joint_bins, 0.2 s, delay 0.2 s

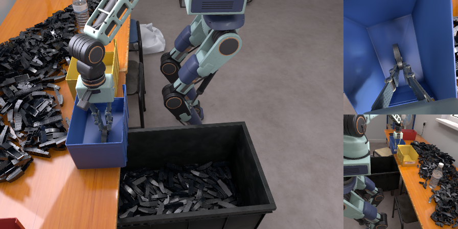R joints -63 76 -18 47 20 59 138, 401 560 735, 0 1 -100, 100 0 0, 13. Torso joints 341. Camera 241 1172 1431, -6 -68 -73, -100 7 2

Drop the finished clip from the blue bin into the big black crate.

127 122 128 131 127 131 128 0 128
